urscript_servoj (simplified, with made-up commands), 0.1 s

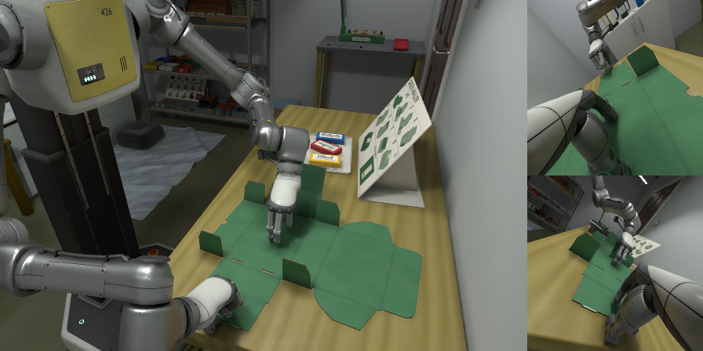R joints 21 33 -13 83 89 -75 -71, 592 -246 770, 6 32 -94, 16 93 33, 11, tips 16 31 123, 18 68 124, 7 47 80, -11 43 71. L joints 38 30 -53 95 62 -56 -23, 591 37 777, 1 -2 -100, -22 97 -2, 81, tips 10 3 133, 24 -92 135, 7 -96 135, -11 -44 65. Torso joints 768. Base. Camera 875 -632 1403, -37 76 -54, 90 44 0
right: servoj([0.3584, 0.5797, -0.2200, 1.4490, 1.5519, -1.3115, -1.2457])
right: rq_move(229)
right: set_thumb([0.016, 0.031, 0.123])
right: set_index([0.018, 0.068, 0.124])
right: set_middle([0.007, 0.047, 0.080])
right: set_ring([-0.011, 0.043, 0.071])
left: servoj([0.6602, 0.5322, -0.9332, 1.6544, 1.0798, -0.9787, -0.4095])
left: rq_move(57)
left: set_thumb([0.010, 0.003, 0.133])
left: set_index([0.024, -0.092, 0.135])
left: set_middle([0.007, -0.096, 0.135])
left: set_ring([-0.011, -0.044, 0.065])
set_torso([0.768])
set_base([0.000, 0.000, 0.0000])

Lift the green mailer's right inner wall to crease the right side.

right: servoj([0.3626, 0.5671, -0.2297, 1.4500, 1.5418, -1.3025, -1.2368])
right: rq_move(255)
right: set_thumb([0.017, 0.034, 0.122])
left: servoj([0.6549, 0.5197, -0.9427, 1.6177, 1.0954, -0.9645, -0.4407])
left: rq_move(95)
left: set_thumb([0.011, -0.008, 0.134])
left: set_index([0.025, -0.095, 0.136])
left: set_middle([0.007, -0.095, 0.136])
left: set_ring([-0.011, -0.044, 0.066])
set_torso([0.766])
set_base([0.000, 0.000, -0.0002])
